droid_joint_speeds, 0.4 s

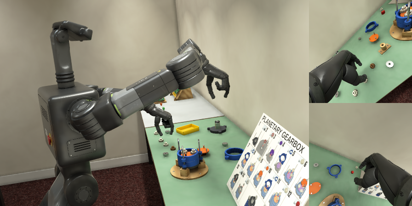R joints 115 25 -98 84 -107 94 -91, 576 -139 302, 0 0 -100, 83 -55 0, 20, tips 15 22 125, 15 71 126, 7 44 74, -10 40 66, -22 39 59. L joints 75 58 -83 116 58 -52 34, 472 178 84, 3 -3 -100, -86 51 -4, 20, tips 15 -22 124, 15 -71 126, 7 -43 74, -10 -40 66, -21 -39 59. Torso joints 293. Base. Camera -208 -1192 628, 41 88 -24, 89 -45 -12

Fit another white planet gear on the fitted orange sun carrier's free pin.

[0.00, 0.00, 0.00, 0.00, 0.00, 0.00, 0.00, 0.80, 0.000, 0.000, 0.000, 0.000, 0.000, 0.000, 0.000, 0.000, 0.000, 0.000, 0.000, 0.000, 0.000, 0.000, 0.000, -0.17, 0.06, -0.07, -0.05, -0.45, 0.03, 0.52, 0.80, 0.000, 0.000, 0.000, 0.000, 0.000, 0.000, 0.000, 0.000, 0.000, 0.000, 0.000, 0.000, 0.000, 0.000, 0.000, 0.000, 0.000, 0.000, 0.000]
